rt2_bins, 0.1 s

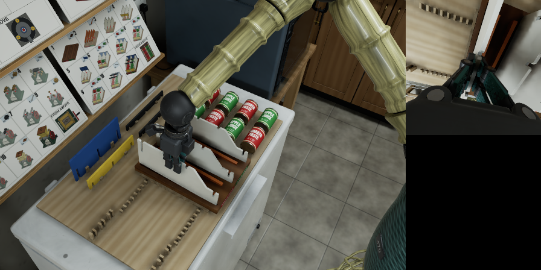R 741 -185 977, 5 -1 -100, -39 -92 -1, 5. Camera 600 485 1884, 6 -66 -75, -99 -14 4

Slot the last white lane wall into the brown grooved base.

0 127 129 127 128 128 128 255
